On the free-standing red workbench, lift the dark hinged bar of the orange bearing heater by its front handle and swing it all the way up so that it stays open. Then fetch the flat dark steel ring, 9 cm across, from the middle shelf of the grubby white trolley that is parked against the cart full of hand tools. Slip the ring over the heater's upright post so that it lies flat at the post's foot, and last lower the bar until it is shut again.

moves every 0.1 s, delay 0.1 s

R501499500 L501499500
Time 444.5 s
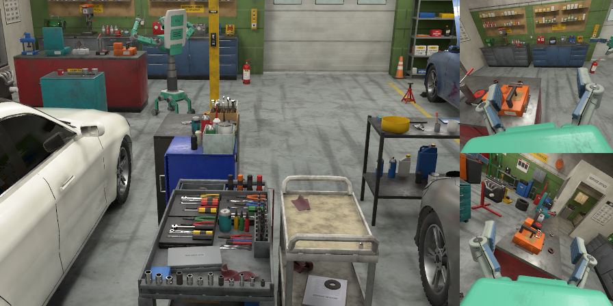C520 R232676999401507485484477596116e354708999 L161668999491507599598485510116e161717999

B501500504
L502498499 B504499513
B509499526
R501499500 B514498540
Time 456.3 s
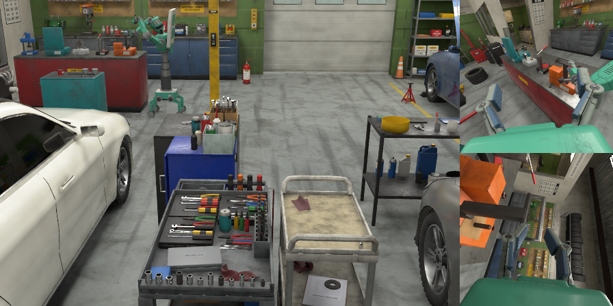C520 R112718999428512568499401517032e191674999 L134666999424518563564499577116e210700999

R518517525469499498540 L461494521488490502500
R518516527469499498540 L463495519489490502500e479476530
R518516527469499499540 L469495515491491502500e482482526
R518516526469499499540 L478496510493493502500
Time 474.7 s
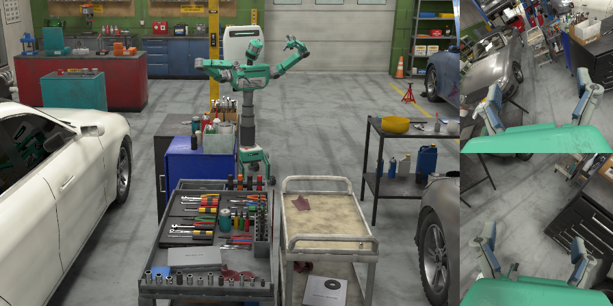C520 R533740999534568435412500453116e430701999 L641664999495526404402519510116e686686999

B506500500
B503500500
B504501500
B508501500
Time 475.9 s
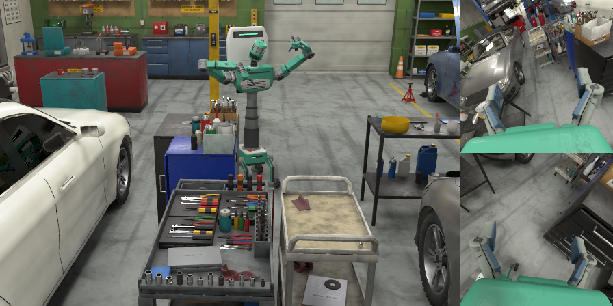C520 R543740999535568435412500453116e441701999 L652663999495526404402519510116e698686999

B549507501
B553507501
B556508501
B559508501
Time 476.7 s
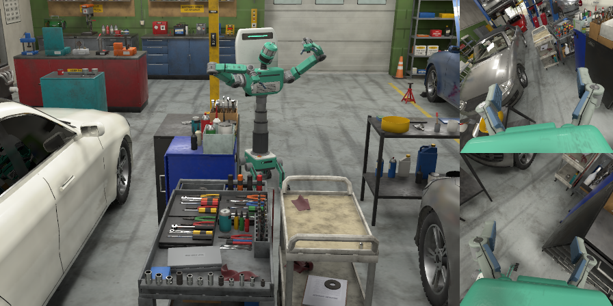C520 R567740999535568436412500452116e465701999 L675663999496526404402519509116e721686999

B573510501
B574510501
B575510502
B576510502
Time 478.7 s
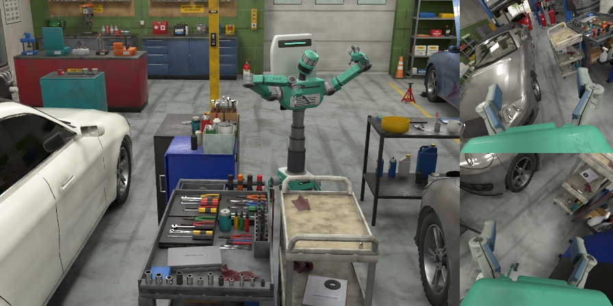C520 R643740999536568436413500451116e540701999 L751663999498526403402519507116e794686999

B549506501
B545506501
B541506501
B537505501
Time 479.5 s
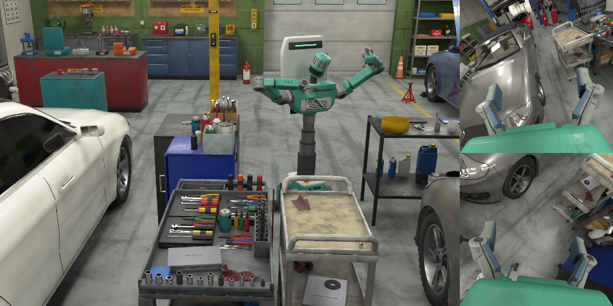C520 R661741999536568436413500450116e556701999 L768664999498526404402519507116e810686999

B514502501
B509502500
B505501499
B504500499
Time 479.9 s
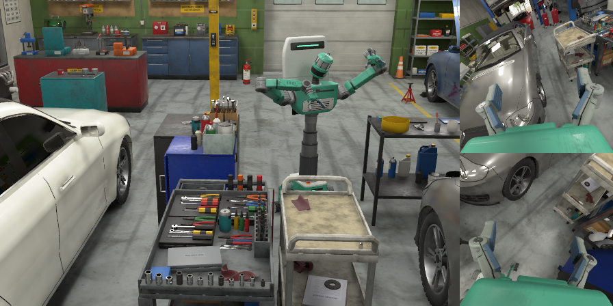C520 R663740999536568436413500450116e559701999 L771663999498526403402519507116e812686999

B508501497
B515503493
B524504489
B531505487
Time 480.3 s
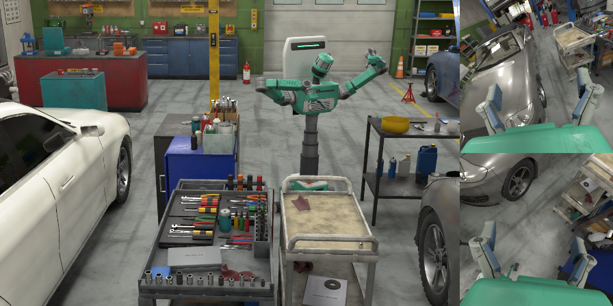C520 R663740999536568436412500452116e560701999 L771663999497526403402519508116e816686999

B538506484
B544507481
B551507478
B557508476
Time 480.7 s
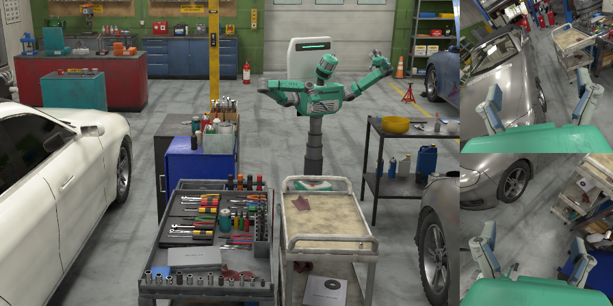C520 R665740999532568434410500456116e564701999 L774663999492526404403519513116e825686999

B561509474
B565509472
B568509471
B571510470
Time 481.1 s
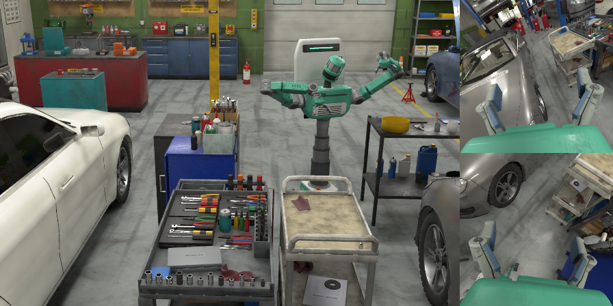C520 R667740999527568432407500463116e569701999 L777663999485526405404519521116e836686999

B573511469
B575510468
B575510468
B573510469
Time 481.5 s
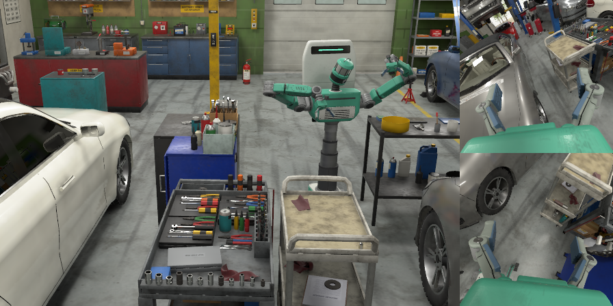C520 R666740999521568430404500472116e573701999 L777663999476526407406519529116e845686999

B572510470
B570510470
B567510471
B564509473
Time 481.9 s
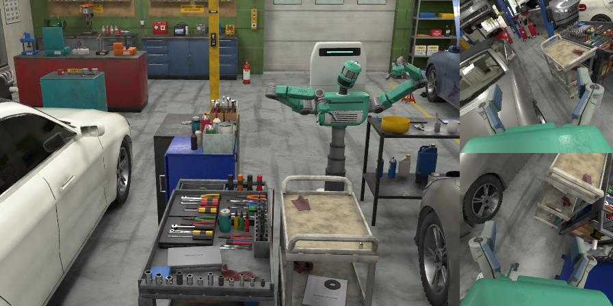C520 R663740999514568428402500480116e576701999 L774663999468526409409519538116e850686999

B560508475
B554508477
B548507479
B542506482
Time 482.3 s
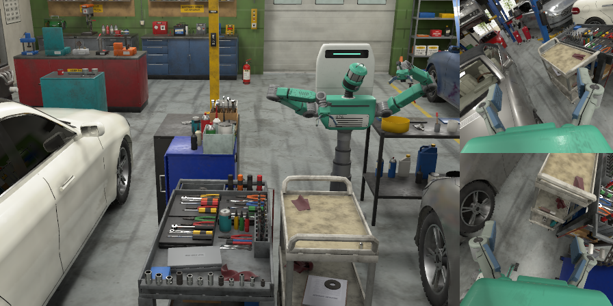C520 R659741999509568427401500487116e577701999 L769664999461526412412519544116e851686999

B535505485
B528505488
B521504491
B514502494
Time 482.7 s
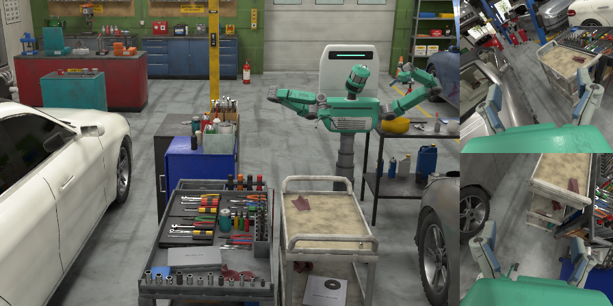C520 R656741999506568427400500492116e577701999 L765664999458526413414519548116e851686999

hold
hold
hold
hold
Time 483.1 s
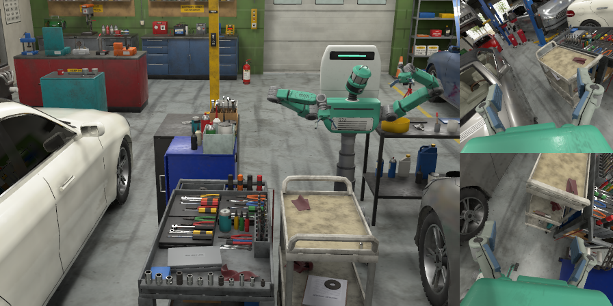C520 R656740999506568427400500492116e577701999 L764663999457526414414519548116e851686999

hold
hold
hold
hold
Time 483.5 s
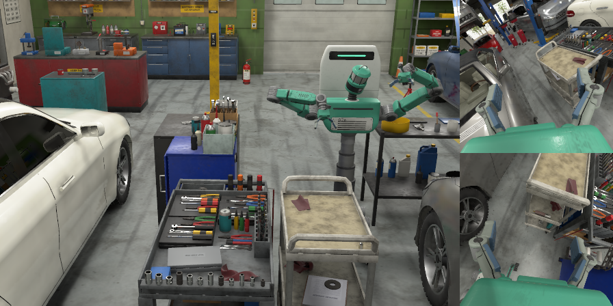C520 R655740999506568427400500492116e577701999 L764663999457526414414519548116e851686999

R500499501 L500499502
R500502501e501504499 L500502501e499504498
R500506501e501508499 L501506501e499508498
R500510501e501512499 L501511501e499512499
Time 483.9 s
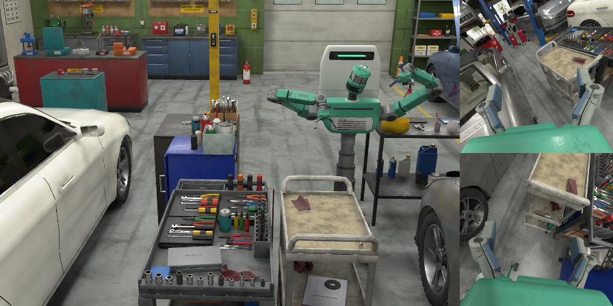C520 R655741999506568427400500492116e577703999 L764664999457526414414519548116e851688999

R501514501e501516499 L501514502e499516499
R501518502e501520499 L500518502e499520498
R500522502e500523498 L500522501e500523498
R500525501e500524498 L500525501e501523499
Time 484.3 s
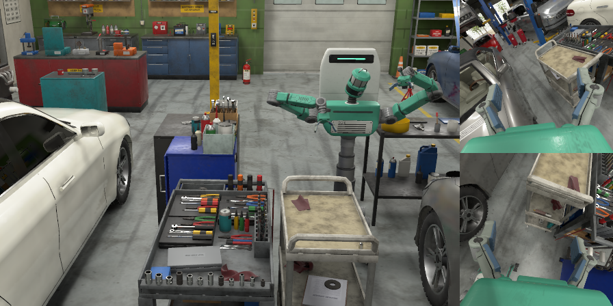C520 R656749999506568427400500492116e577710999 L764672999457526414414519548116e851696999

R500525501e500524498 L500525501e501523499
R500522501e501522498 L500522502e500523499
R500519501e501521499 L501519502e499522498
R500519501e501521499 L501519502e499521499
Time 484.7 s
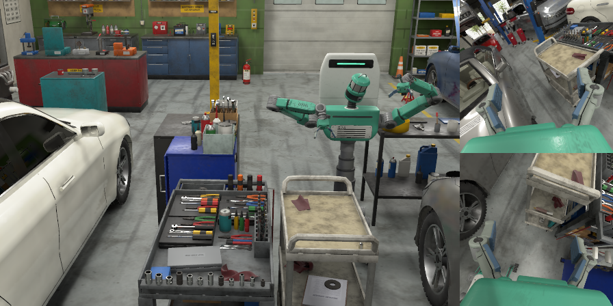C520 R655759999506568427400500492116e577720999 L764682999457526414414519548116e852705999

R500520502e500522499 L500520501e499521499
R500521502e500522498 L500521501e499522498
R500520501e501521498 L500520501e499521498
R500519501e501520499 L500519501e499521499
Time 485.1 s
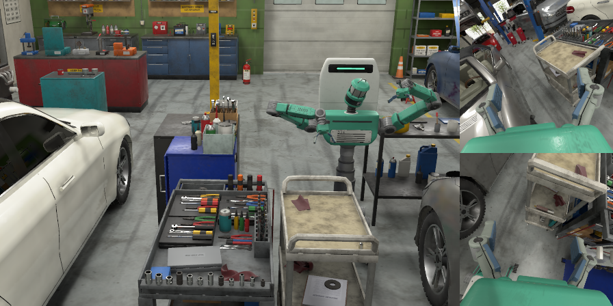C520 R655768999506568427400500492116e577729999 L764691999457526414414519548116e852714999

R501518501e501521499 L500518502e498521499
R500519501e501522499 L500519502e499522498
R500520501e500522499 L500519501e499522498
R500521501e500522499 L500521501e500522498
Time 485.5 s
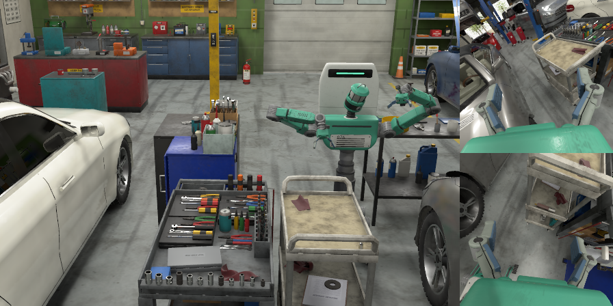C520 R656777999506568427400500492116e577738999 L764700999457526414414519548116e852723999

R500520501e501522499 L500521501e499522499
R500520501e501522499 L501520502e499522499
R500521501e500523498 L501521502e499522499
R500521501e500522498 L500520501e499522498
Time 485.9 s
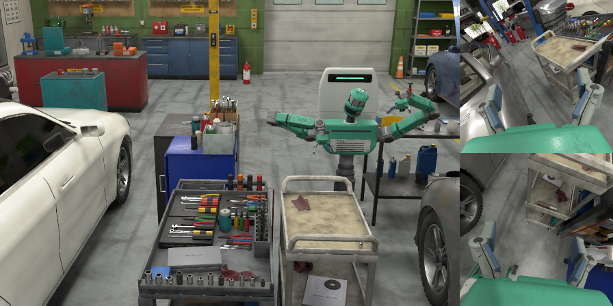C520 R656786999506568427400500492116e577747999 L764709999457526414414519548116e852732999

R500519501e501521499 L500519501e499521498
R500518501e501520499 L500519501e499521499
R501519501e501521499 L500519502e499521499
R501521501e501522499 L500521501e499522499
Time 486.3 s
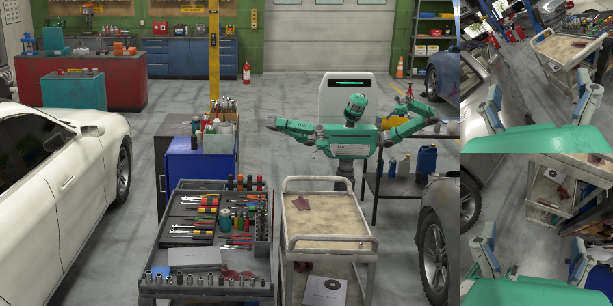C520 R655795999506568427400500492116e577756999 L764718999457526414414519548116e852741999

R500522501e500523499 L500522501e499523498
R500520501e500523499 L500520501e499522498
R500519501e500522499 L500519501e499521499
R500519501e500522499 L500519502e499522499
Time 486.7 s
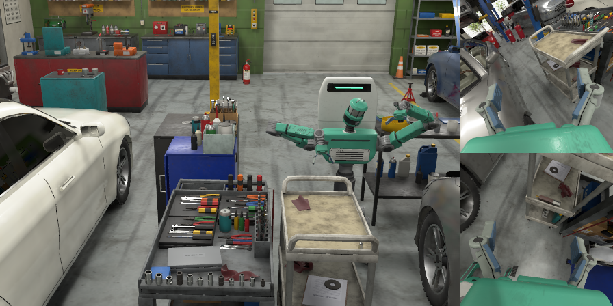C520 R656803999506568427400500492116e577763999 L764726999457526414414519548116e852748999

R500520501e500522499 L500520502e500523499
R500520501e500522499 L501520501e499522499
R500517501e501521500 L501517501e498521499
R500512501e501518500 L500512501e497518498
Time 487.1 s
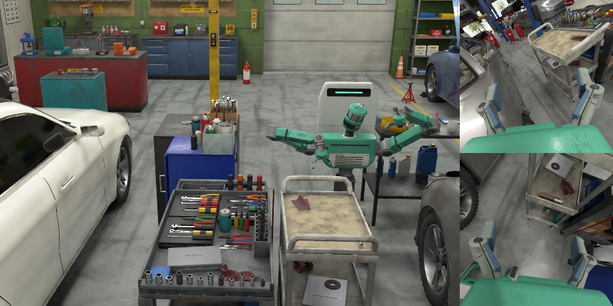C520 R656813999506568427400500492116e577774999 L764736999457526414414519548116e851759999

R500508501e501512500 L500508502e498512498
Re501506499 L500504501e499506498
hold
hold
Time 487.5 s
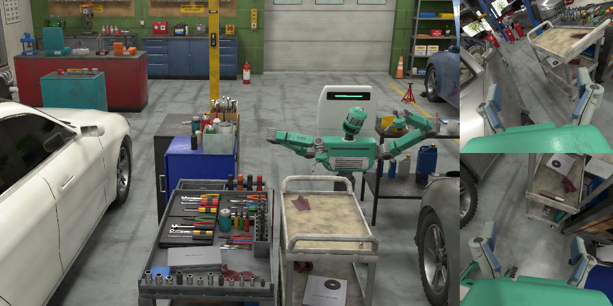C520 R656816999506568427400500492116e577777999 L764739999457526414414519548116e851763999

R500500501
hold
hold
hold
R501498498
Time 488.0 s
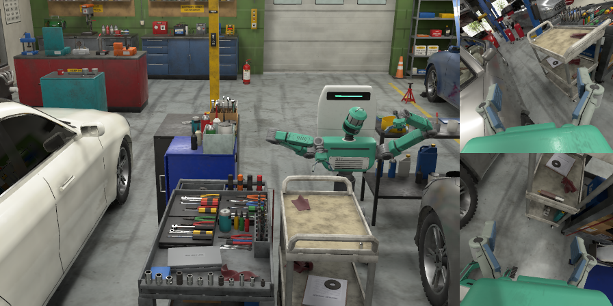C520 R656817999506568427400500492116e577777999 L764740999457526414414519548116e851763999

R503497493499499500500
R505496487498498500500e504504489
R506496482498498500500e504508485
R507496476498498500500e505510481
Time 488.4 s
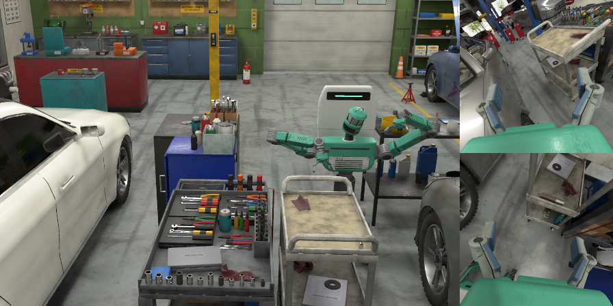C520 R657816999507567426400500490116e578779999 L764740999457526414414519548116e851763999

R508496471497497500500e508511478
R509497466496496500500e508514476
R510499462496496500500e510518473
R510502459496497499500e511523471
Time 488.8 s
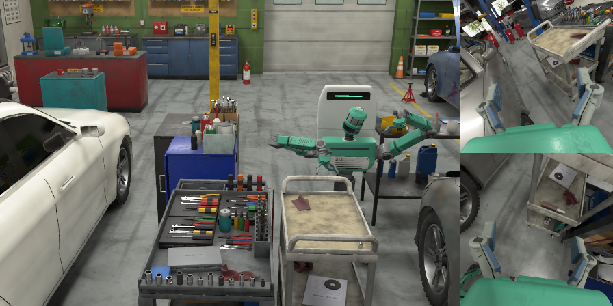C520 R661815999510564424401499486116e582784999 L764740999457526414414519548116e851763999

R509505456496497499500e512526471
R507508454496497499500e513530471
R505513453496498499500e514535471
R503520453497499498500e515539472
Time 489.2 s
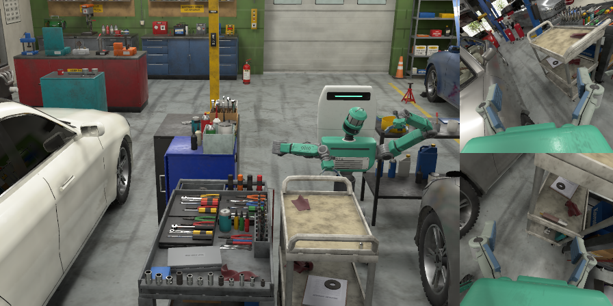C520 R664819999514561422402499482116e587796999 L764740999457526414414519548116e851763999

R500526454497500498500e515542475
R495533456498501499500e515547478
R492539458499502499500e516548481
R488546462500503499500e517548485 Le499500498
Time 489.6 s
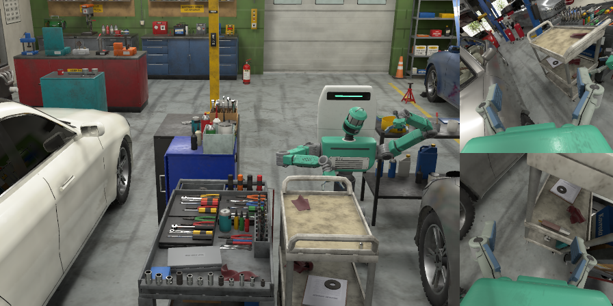C520 R662833991514559421401501483116e594814999 L764740999457526414414519548116e851762999

R486552467501503500500e516548489
R483557472502504500500e516547492
R481558478503504500500e516546495
R481559484504504501500e515544499
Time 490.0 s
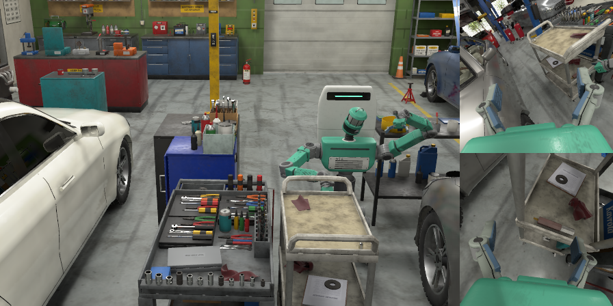C520 R656856979511563423401502488116e600833999 L764740999457526414414519548116e851763999

R481558490504504501500e514540501
R483555495504504501500e512535503
R484549498504504502500e511529504
R486541501504503502500e510524503
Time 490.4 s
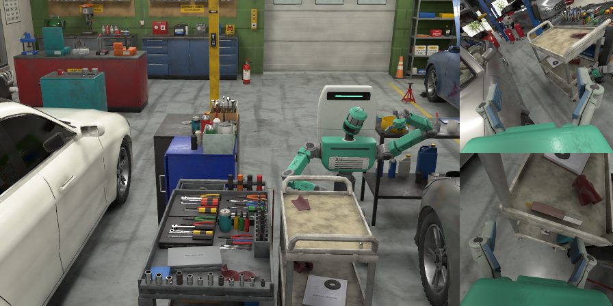C520 R648880976505568427400501493116e605847999 L764740999457526414414519548116e851763999

R490531502503502501500e508519503
R493522503502501501500e506513502
R496511502501501500500
hold
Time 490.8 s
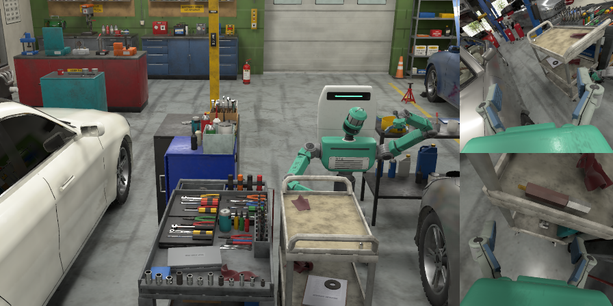C520 R645890976503571429400500495116e606853999 L764740999457526414414519548116e851763999

hold
hold
B502501499
B510506494
B524514485
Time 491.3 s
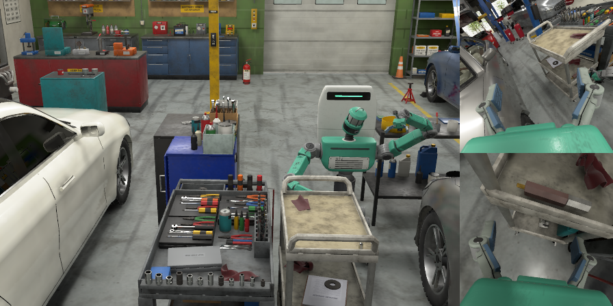C520 R644890976503571429400501496116e607853999 L763739999456526414415519549116e852763999

B537522477
B543526474
R503497500500500501500 B542526475
B534521479
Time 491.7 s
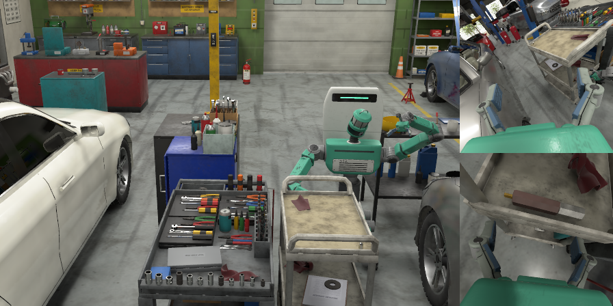C520 R640891964498571430400500503116e611853999 L763740999451526417418519555116e857763999

B521512486
B509503495
B508500500
B516501500
